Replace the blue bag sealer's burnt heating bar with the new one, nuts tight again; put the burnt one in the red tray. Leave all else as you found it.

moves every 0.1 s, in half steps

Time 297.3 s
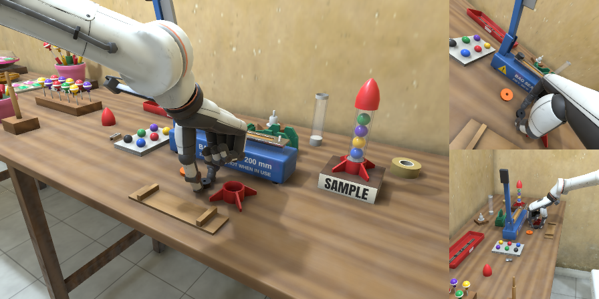C525 R490581385500600500554500584012t521543677i522589679m509562605r486557594l470555584e383482327

Rt500504500i501492499
Rt500502499i500495498
Rt501506498i501493497m500500498r500501498l500501498
Rt501510497i501490497m500499495r500500496l501501496
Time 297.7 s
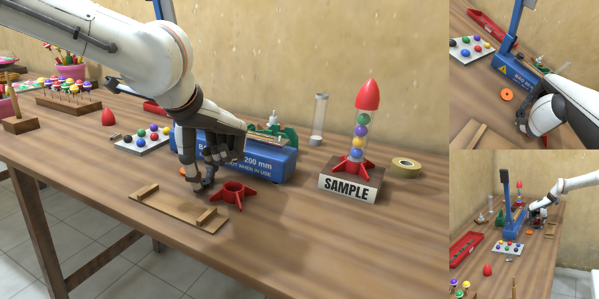C525 R490581385500600500554500584010t521543677i522586678m509562605r486557594l470555584e383482327

Rt501511497r500500496
Rm500500495r500500496l501501496
Rm500500495r500500496l501501497
Ri502490497r500500496l501501497
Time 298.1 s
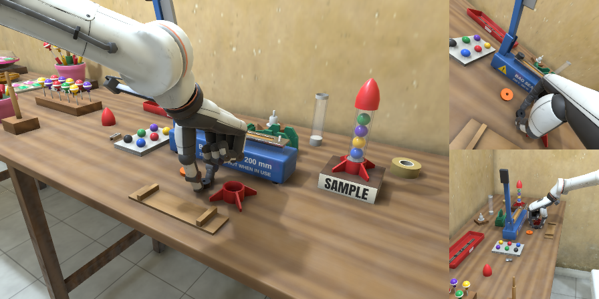C525 R490581385500600500554500584009t521544676i522586678m509562598r486557588l470557579e383482327

Rm500500496r500501496l500501497
R500492500m500500496r500501496l500500497
R498476499i501490497m500500496r499501496l500501497
R500452500m500500496r499501496l500501497
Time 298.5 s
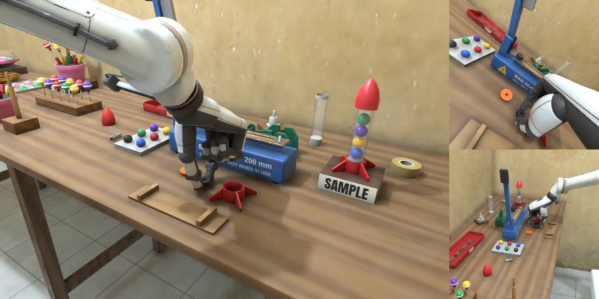C525 R490579385500600500554500584009t521544676i522586678m510562593r486558583l470558575e382482327

R502430501
R507416503m500501497r500502498l500501498
R515406505
R529406508
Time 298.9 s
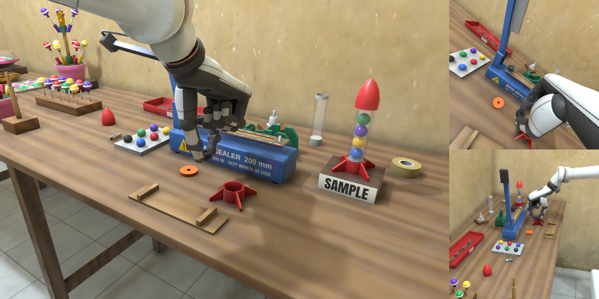C525 R492562386500600500554500584009t521544676i522586678m510563590r486559580l469559573e380481326

R545412513m499501499r499502499
R565430520500502500500
R583454526
R593478528
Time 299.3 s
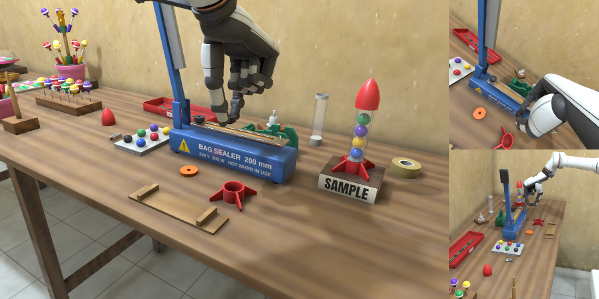C525 R505546390500600500555500583010t521544676i522586678m509564589r485561580l469559572e392484330

R597494528
R591504527
R580510522
R560516518
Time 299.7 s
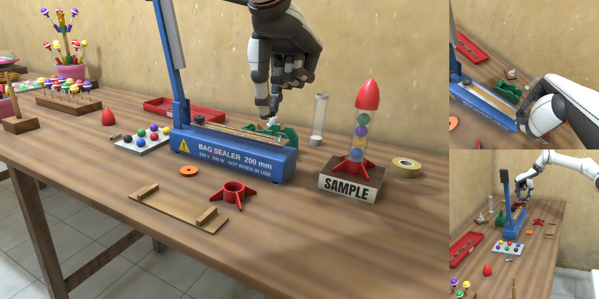C525 R525546396499600500555501584010t521544676i522586678m509564589r485561580l469559572e413493336

R531526509
R510524502
hold
hold
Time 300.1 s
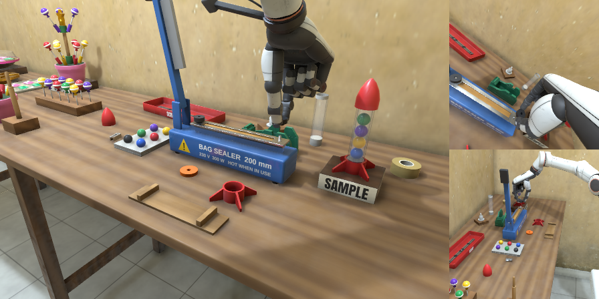C525 R529551397500600500555500583010t521544676i522586678m509564589r485561580l469559572e417496337

hold
hold
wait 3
R498500499
R498506499
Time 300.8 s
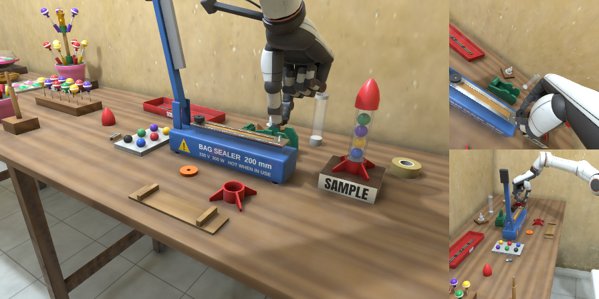C525 R529551397500600500555500583010t521544676i522586678m509564589r485561580l469559572e416496337

R500510500
R500510500
R498510499
R496508498
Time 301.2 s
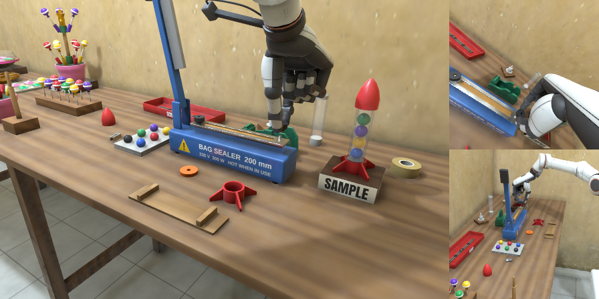C525 R529554397500600500555500583010t521544676i522586678m509564589r485561580l469559572e416496337

R496508498
R498508499
R498510499
R498510499
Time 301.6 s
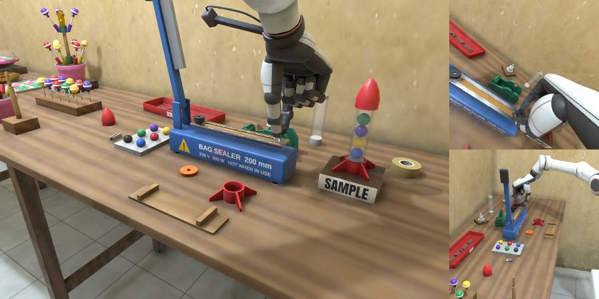C525 R529556397500600500555500583010t521544676i522586678m509564589r485561580l469559572e416496337

R498508499
R498508499
R498508499
R498510499
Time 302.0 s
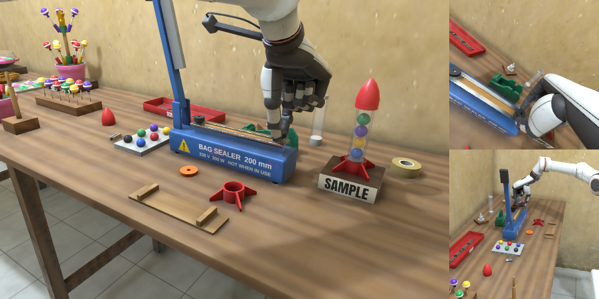C525 R530559397500600500555500583010t521544676i522586678m509564589r485561580l469559572e416496337

R496506498
R496502498
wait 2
Rt501507498i501493498
Rt500502499i500497499
Rt500499500i500501500
Rt500499500i500501500
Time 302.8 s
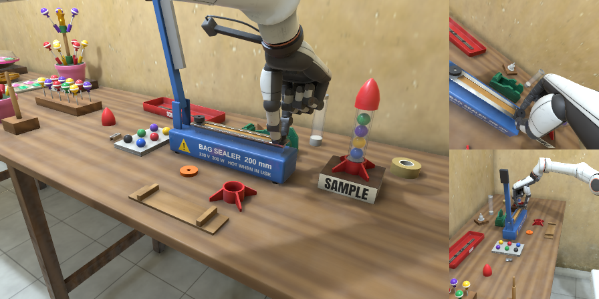C525 R529560397500600500555500583012t521542676i522588679m509564589r485561580l469559572e416495337

Rt500498500i500502500
Rt500497500i499502500
Rt500494500i499507499m500499502r500499502l500499502
Rt500492500i499510499m500500503r500500505
Rt500495501i500508500m500498510r500499506l501497507
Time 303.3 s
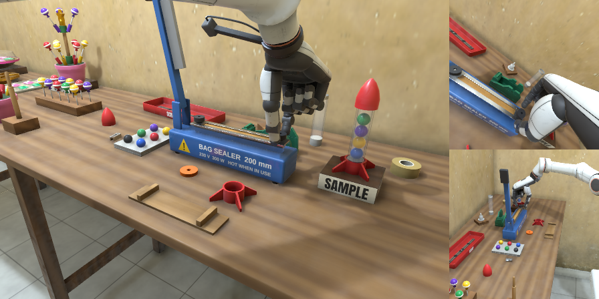C525 R529560397500600500555500583023t521535676i521596678m509563591r485560583l469558574e416495337

Rm500499506r501495506l501499504
Rm500499510r500496506l501498507
R500500500m500500507r500499506l501499506
R500502500m500500507r500501505
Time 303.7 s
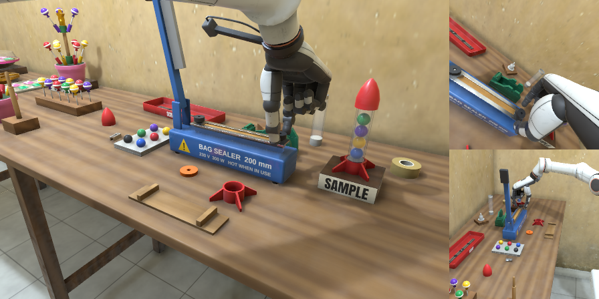C525 R530560397500600500555500583025t521534677i522599678m509562602r486557591l470556583e416496337

R500502500r500500503
Rm500500502r500500502l500500501
hold
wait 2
Rt501507500i500494500
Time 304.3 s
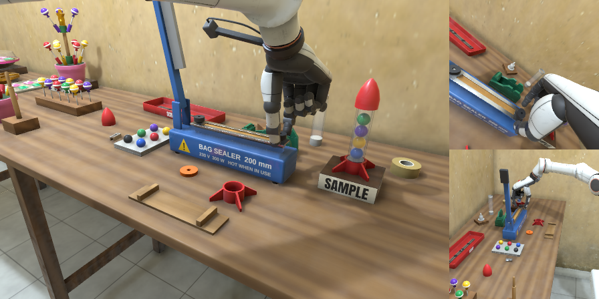C525 R530560397500600500555500583024t521534677i522599678m509561605r486557594l469556584e416496337

hold
Ri500494500
Rt500506500i500494500
Ri500494500
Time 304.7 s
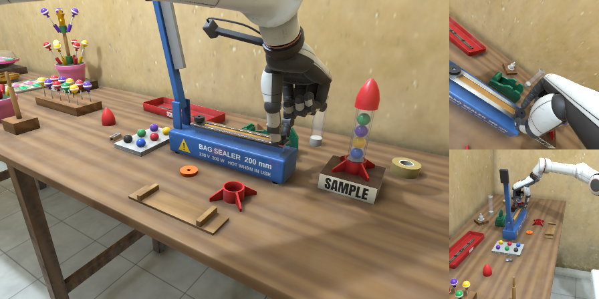C525 R530560397500600500555500583013t522542677i522591679m509561605r486557594l469556584e416496337

Rt499500500i500493500
Rt500499499i501493499
Ri501493500
Rt500507499i500496499
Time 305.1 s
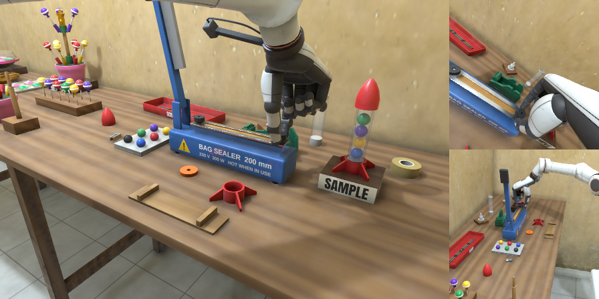C525 R530560397500600500555500583011t522541677i522585679m509561605r486557594l469556584e416496337

Rt501514497i501492497m500500497r500500497l501500498
Rt501519496i502487495m500499495r500500496l501501496
Rt501518495i502485495m500500495r500500496
Rm500500495r500500496l501501496
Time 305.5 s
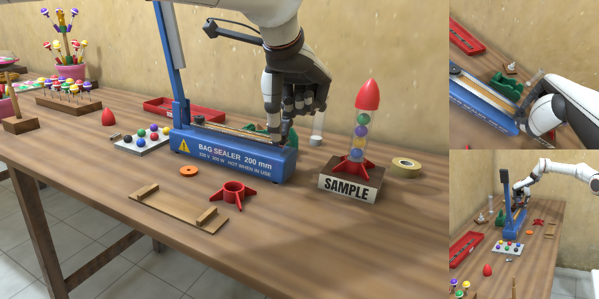C525 R530560397500600500555500583008t521544677i522585678m509561600r486557590l470557580e416496337

Rm500500495r500500496l501501497
Rr500501496l501501497
Rm500500496r500501496l500501497
Rm500500496r500501496l500501497
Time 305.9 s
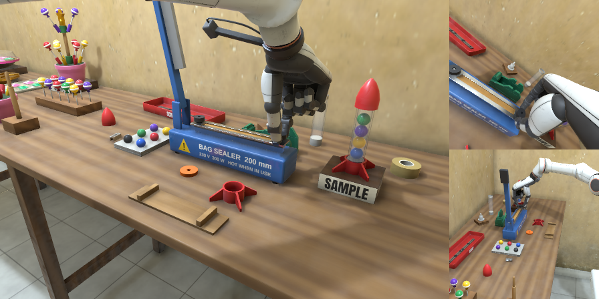C525 R530560397500600500555500583008t521544677i522585678m509562595r486558585l470558576e416496337

hold
Rm500500496r499501496l500501497
hold
Rm500501497r499502498l500501498
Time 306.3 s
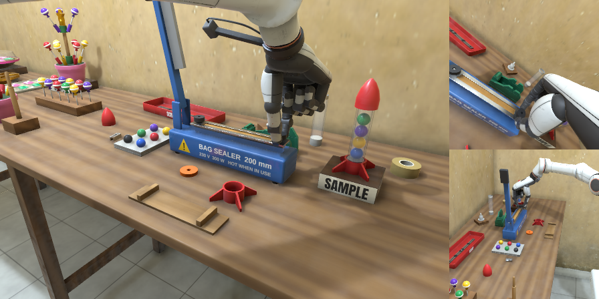C525 R530560397500600500555500583009t521544677i522585678m510562591r486559580l469559573e416496337

hold
Rm500502498r500502499
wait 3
Rt501508498i502492498m500500502r500499502l500500501
Rt500496500i500504500m500499503r500499503l500499502
Rt498496500i502505500m500499504r500499504l501499503
Rt492498500i507503500m500500504l501499503
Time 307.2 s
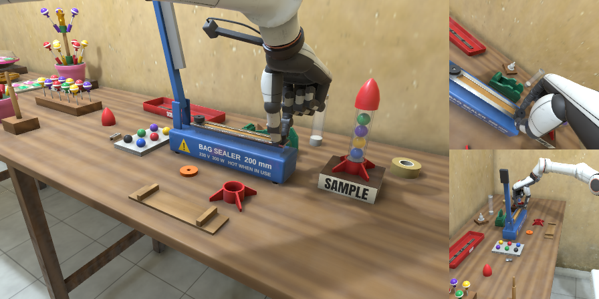C525 R530560397500600500555500583014t521541677i523588678m510563592r486559583l469559575e416496337

Rt485503500i513498500m500500503r500500503l501500503
Rt483508500i515492500m500500503
Rt489509500i511491500r500500502
Rt499511500i503490499m500500502l500499501
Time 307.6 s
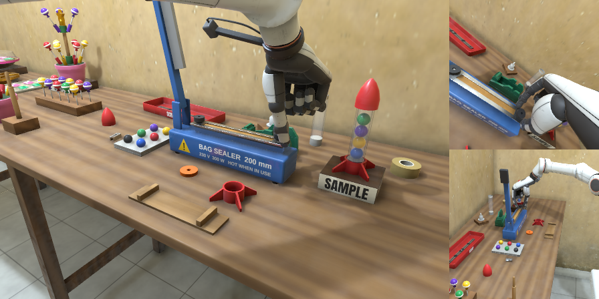C525 R530560397500600500555500583005t503546677i539583678m510563595r486559586l469559577e416496337

Rt508513499i495487497r500499502
Rt512515498i492484495m500500502l501500501
Rt513509499i493488496l501500501
Rt514508499i494489496
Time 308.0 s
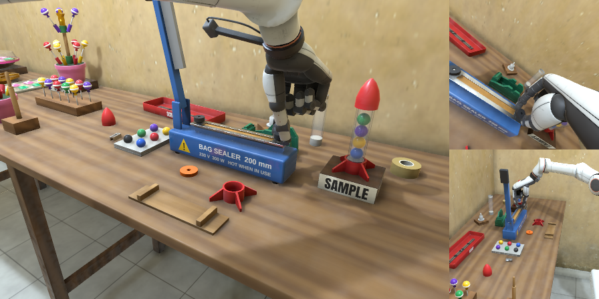C525 R530560397500600500555499583000t505552677i538579679m510563597r486558588l469558579e416496337

Rt514508498i493489495
Rt514510497i493489494r500500501l500500501
Rt514512496i493488494
Rt514513496i493487494
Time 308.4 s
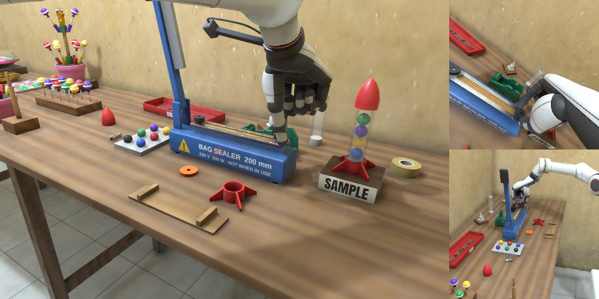C525 R530560397500600500555500583005t512547677i532583678m510563598r486558588l469558580e416496337

Rt513514496i494486495m500500501
Rt512516495i495485495
Rt510517495
Rt503499499i497501499
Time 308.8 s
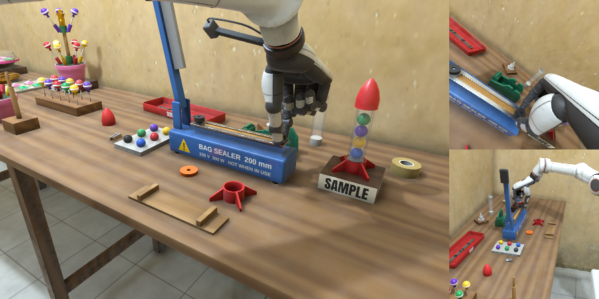C525 R530560397500600500555500583009t520544677i522585679m510563599r486558589l469558580e416496337

Rt501496500i500504500
Rt500496500i501505500
Rt495498500i505503500
Rt488502500i511499500
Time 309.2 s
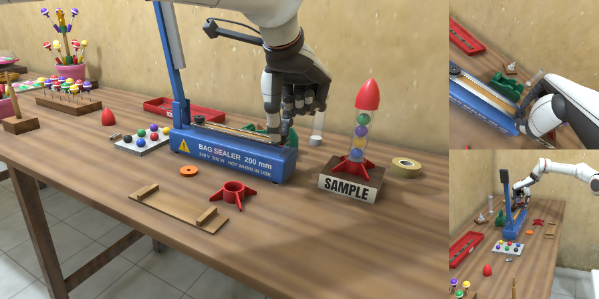C525 R530560397500600500555500583015t520540677i524589678m510563599r486558589l469558580e416496337

Rt483506500i515494500
Rt486509500i514492500
Rt495510499i506491499
Rt505513499i497488498
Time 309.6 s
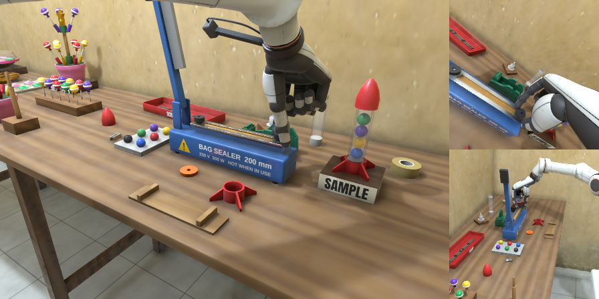C525 R530560397500600500555500583003t503548677i541582678m510563599r486558589l469558580e416496337

Rt511515498i492484496
Rt514509499i493488496
hold
R498500499t514509498i494489495
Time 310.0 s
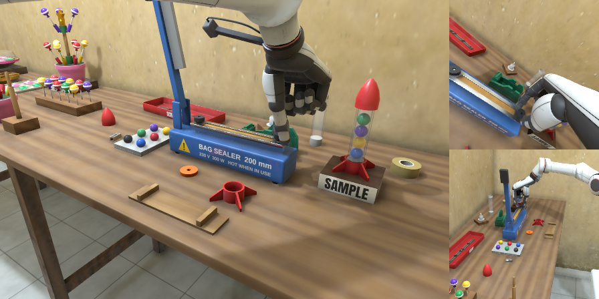C525 R530560397500600500555499583000t507550677i537579679m510563599r486558589l469558580e416496337

Rt513510498i493489495
Rt514511497i493488495
Rt514512496i493488494
Rt514514495i494487494
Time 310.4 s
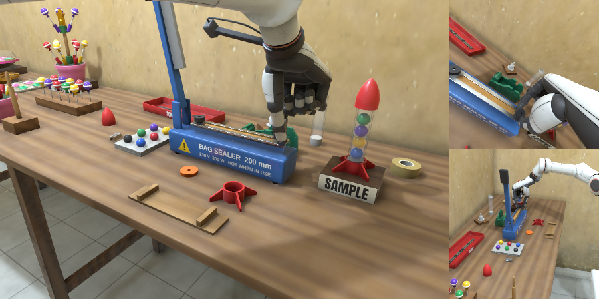C525 R530560397500600500555500583006t512546677i530583679m510563599r486558589l469558580e416496337

Rt514516495i495486494
Ri497485495
Rt505500500i497501500
Rt502497500i499503500
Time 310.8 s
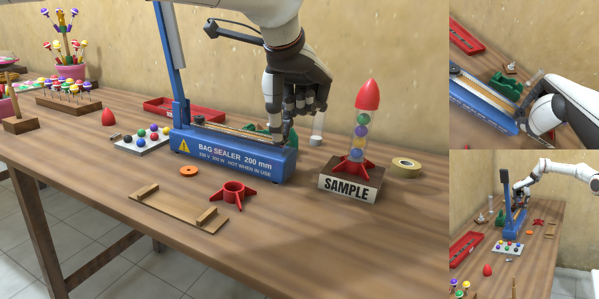C525 R530560397500600500555500583009t520543677i522585678m510563599r486558589l469558580e416496337

Rt501495500i500505500
Rt499497500i503503500
Rt492500499i509501500
Rt485505500i514496500
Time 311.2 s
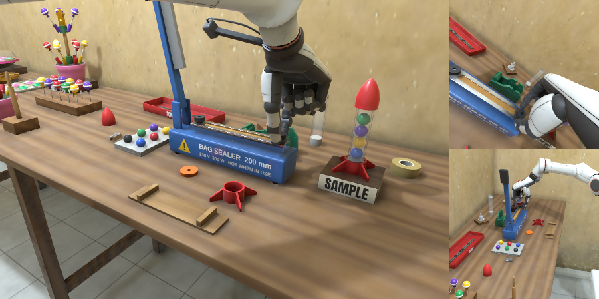C525 R530560397500600500555500583015t518539677i526589678m510563599r486558589l469558580e416496337

Rt483509500i515492500
Rt490509500i509491500
Rt500512499i500489498
Rt510514498i494486496
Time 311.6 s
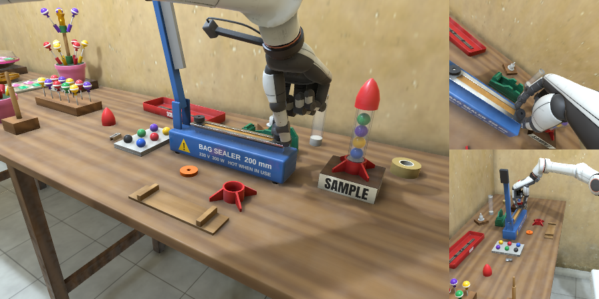C525 R530560397500600500555500583001t503550677i540580678m510563599r486558589l469558580e416496337

Rt513515498i492484495
Rt514509499i494489496
Ri494490496
Rt515509498i494490495
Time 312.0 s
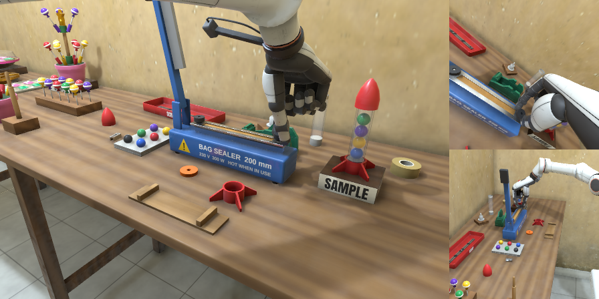C525 R530560397500600500555499583000t507550677i537579678m510563599r486558589l469558580e416496337

Rt515510497i493489495
Rt515511496i492489494
Rt515513496i493488495
Rt514515496i494486495
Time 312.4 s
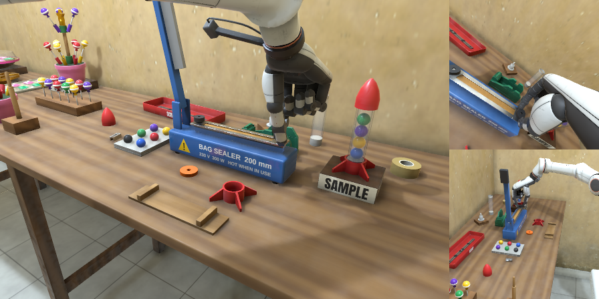C525 R530560397500600500555500583007t514545677i528584678m510563599r486558589l469558580e416496337

Rt513516495i496485495
hold
Rt503498499i498502499
Rt501496500i500505500
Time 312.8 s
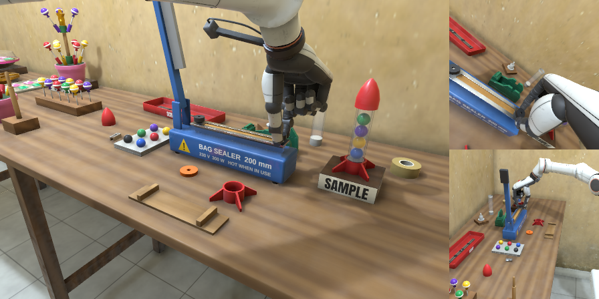C525 R530560397501600500555500583010t521543677i522585678m510563599r486558589l469558580e416496337

Rt499496500i501505500
Rt494498500i506502500
Rt487503500i512498500
Rt484507500i516493500
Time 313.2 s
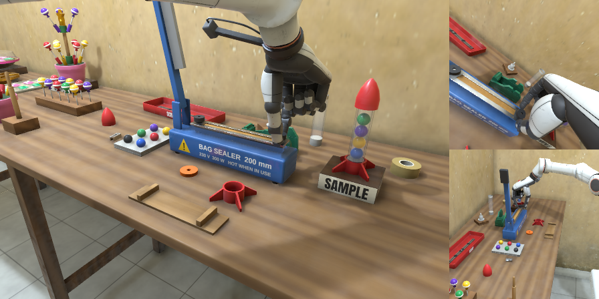C525 R530560397500600500555500583015t515540677i528589678m510563599r486558589l469558580e416496337

Rt487510500i512491500
Rt497510499i504490499
Rt507513499i496487497
Rt512515498i492485495
